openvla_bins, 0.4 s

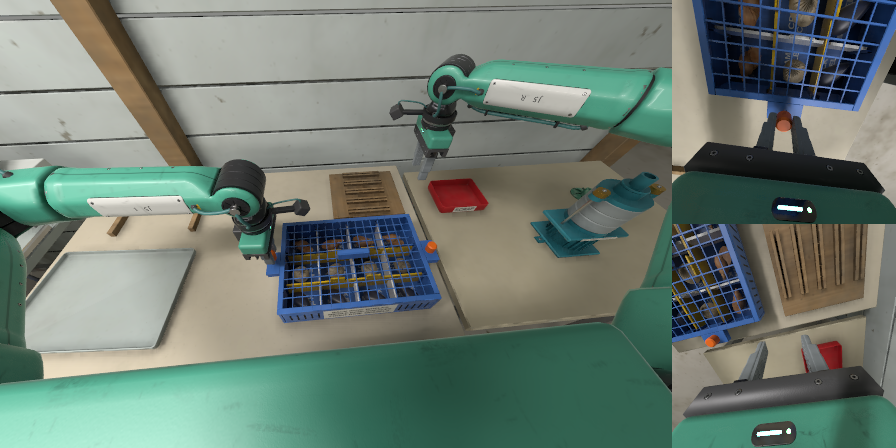R 223 -149 596, 1 61 79, -3 -79 61, 50. L -154 70 524, -1 61 79, 4 79 -61, 23. Base. Camera 576, 0 -61 -79

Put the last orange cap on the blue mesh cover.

128 128 128 128 128 128 116 128 130 131 128 129 127 32 128 128 128
